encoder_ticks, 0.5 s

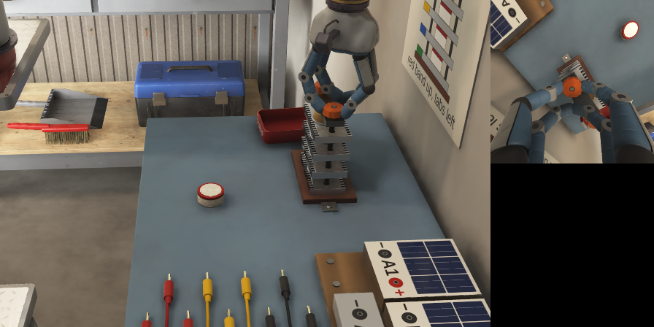R joints 20 44 85 0 51 -169, 837 -216 1000, 1 0 -100, -86 52 -1, 21, tips 18 -18 145, 18 19 145, -18 5 140, -18 -5 140. Torso joints 500. Camera 631 -1082 1455, 7 84 -54, 100 -7 1
2272,2547,3017,2050,2624,129,21,18,-18,145,18,19,145,-18,5,140,-18,-5,140,500

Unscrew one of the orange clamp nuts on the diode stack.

2270,2546,3019,2048,2621,133,23,19,-20,145,18,19,146,-18,5,141,-18,-5,141,500
